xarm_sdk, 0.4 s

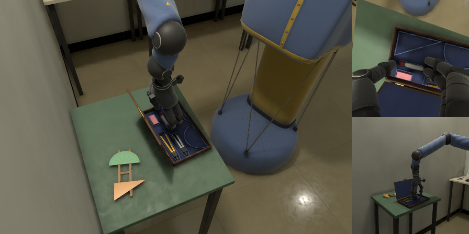R 723 -35 35, -11 -8 -99, 5 100 -9, 70, tips 0 -47 174, 15 45 176, -15 46 176. Camera 1141 471 844, -43 -45 -78, -75 66 2
arm.set_servo_cartesian([723.0, -34.7, 35.1, -175.1, -6.3, 176.8])
arm.set_gripper_position(389)
arm.move_thumb(0.0, -46.9, 174.4)
arm.move_index(15.2, 44.9, 176.3)
arm.move_middle(-15.2, 45.7, 176.3)

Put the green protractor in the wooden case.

arm.set_servo_cartesian([723.1, -33.0, 39.1, -176.1, -5.9, 177.0])
arm.set_gripper_position(388)
arm.move_thumb(0.0, -47.0, 174.4)
arm.move_index(15.2, 45.1, 176.2)
arm.move_middle(-15.2, 46.2, 176.7)
